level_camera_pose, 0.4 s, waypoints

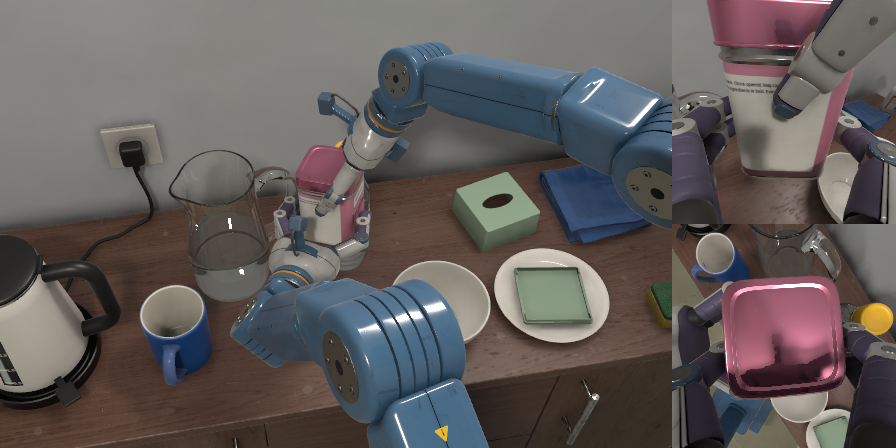R 1 770 713, -41 91 10, 33 4 94, 73, tips 0 -47 145, 12 44 146, -12 44 147. L -6 817 700, 31 17 93, 95 -7 -30, 79, tips 0 49 146, 12 -46 146, -12 -46 146. Camera 1074, 0 77 64, 100 0 0
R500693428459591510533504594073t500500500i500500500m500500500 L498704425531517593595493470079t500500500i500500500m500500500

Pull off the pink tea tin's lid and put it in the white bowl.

R500692428459591510533504594062t500502500i500497500m500497500 L499704425531517593595493470058t500458490i500534494m500534494
